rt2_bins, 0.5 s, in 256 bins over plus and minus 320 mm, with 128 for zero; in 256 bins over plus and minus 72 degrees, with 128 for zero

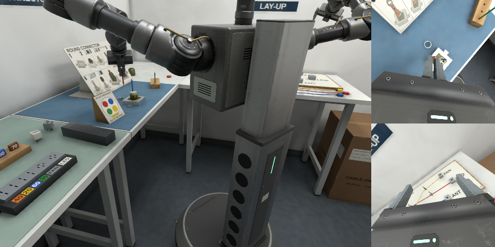R 106 -813 1260, 45 -76 -47, -89 -35 -29, 110. L 547 272 1018, 45 -19 -87, -39 -92 1, 5. Base. Camera -505 699 1292, 70 -56 -45, -62 -79 1

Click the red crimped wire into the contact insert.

0 128 128 128 128 128 128 0 122 119 121 129 128 129 255 128 128 128
